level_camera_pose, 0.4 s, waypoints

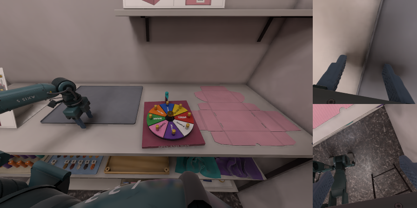R 471 246 118, 0 100 0, 96 0 -27, 110. L -367 421 363, 0 100 0, 1 0 100, 60. Base. Head 16 40. Camera 1298, 0 64 77, 100 0 0
R618562279500600500596500473110 L408605341500600500501500600060 B500500500 E500500

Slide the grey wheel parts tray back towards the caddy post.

L408588341500600500501500600060 B501500500
